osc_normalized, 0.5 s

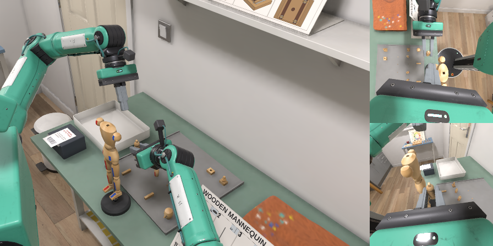R 461 151 1088, -29 86 -42, 95 32 1, 18. L 443 213 1210, 3 -50 -86, -99 -12 4, 0. Base. Camera 247 -639 1795, 34 73 -60, 92 -39 5

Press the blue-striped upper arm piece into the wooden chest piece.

[-0.239, -0.118, 0.003, 0.000, 0.000, 0.000, 1.00, -0.213, -0.193, -0.120, -0.337, -0.083, -0.172, 1.00, 0.000, 0.000, 0.000]
